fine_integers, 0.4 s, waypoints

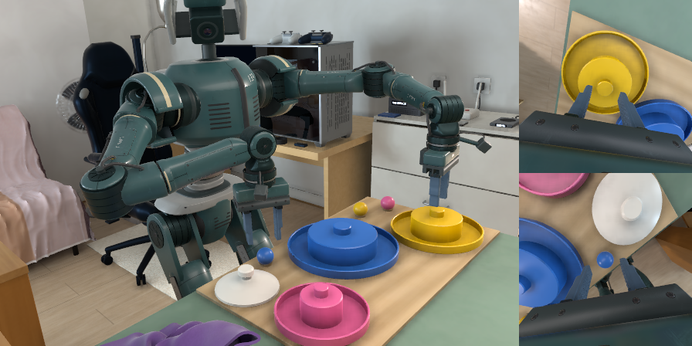R 379 -173 81, 0 1 -100, -51 -86 -1, 52. L 594 197 104, 0 0 -100, 11 -99 0, 48. Base. Camera 1022 -796 526, -68 66 -32, 71 71 -5
37897,-17347,8071,-30222,8334,-36,5161,59424,19691,10447,-31324,-1802,26,4761,0,0,0

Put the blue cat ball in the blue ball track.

37530,-16858,3562,-30255,8338,47,5161,59412,19689,10456,-31329,-1811,27,4761,8,5,0
